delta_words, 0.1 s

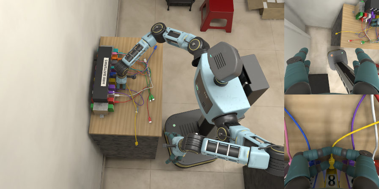R -153 1621 780, -8 100 0, -4 0 -100, 0, tips 19 -4 108, 19 6 108, -19 11 108, -19 -11 108. L 120 1281 283, -33 93 14, -1 -15 99, 112, tips 19 66 131, 19 -66 131, -19 -66 131, -19 66 131. Base. Camera 2435, -1 92 40, 100 1 0

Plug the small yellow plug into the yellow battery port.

R left 9 down 1 away 1 tipright 1 open 1t500514486i500480480m500481481r500520481 L left 1 tipaway 0 B500500500
